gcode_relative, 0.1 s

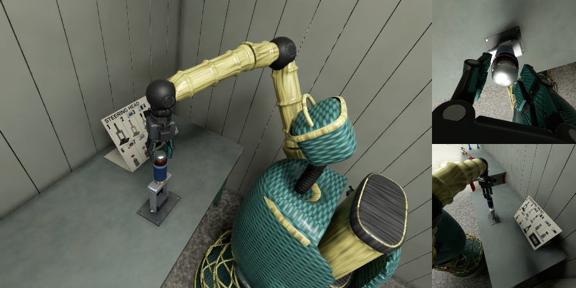R 491 226 345, 1 1 -100, -36 -93 -1, 49. Camera 65 564 887, 40 -65 -65, -74 -64 18

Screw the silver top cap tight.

G91 G1 X0.2 Y-0.4 Z0.2 A0.0 B0.1 C11.5 S49.0
